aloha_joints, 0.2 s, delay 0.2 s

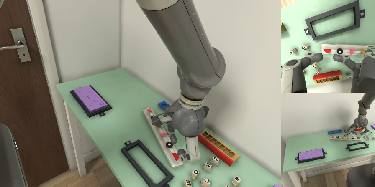R joints 14 27 1 111 -13 48 -94, 548 -111 64, 0 0 -100, 35 94 0, 28, tips 0 -27 158, 30 119 162, 0 24 160, -30 119 162. Torso joints 699. Camera 206 -307 509, 55 62 -56, 78 -62 7
[0.243, 0.476, 0.023, 1.946, -0.235, 0.841, -1.648, 0.18, 0.000, -0.027, 0.158, 0.030, 0.119, 0.162, 0.000, 0.024, 0.160, -0.030, 0.119, 0.162, 0.699]

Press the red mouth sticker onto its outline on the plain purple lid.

[0.246, 0.530, 0.025, 1.956, -0.218, 0.764, -1.623, 0.18, 0.000, -0.027, 0.158, 0.030, 0.124, 0.157, 0.000, 0.024, 0.160, -0.030, 0.124, 0.157, 0.699]
